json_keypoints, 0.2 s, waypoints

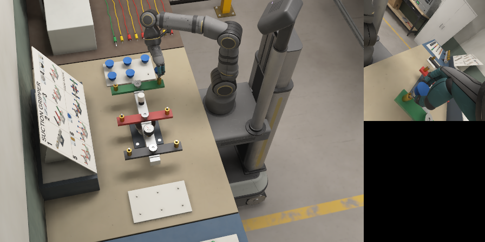R 330 -33 1001, 0 0 -100, -3 100 0, 19, tips 12 23 104, 20 54 105, 6 55 104. Base. Camera 602 1211 2491, -17 -54 -82, -97 23 5
{"arm": {"points": [331.0, -33.4, 1121.4, 331.1, -52.7, 1001.3, 329.9, -13.4, 1001.5], "thumb": [12.5, 22.7, 103.7], "index": [19.6, 54.5, 105.0], "middle": [5.5, 55.0, 104.3]}, "base": [0.0, 0.0, 0.000]}

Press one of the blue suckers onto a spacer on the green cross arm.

{"arm": {"points": [331.6, -33.2, 1115.0, 331.5, -44.7, 994.9, 330.8, -20.1, 995.1], "thumb": [14.6, 39.4, 98.7], "index": [18.3, 45.0, 102.2], "middle": [4.7, 47.2, 101.4]}, "base": [0.0, -0.5, 0.001]}
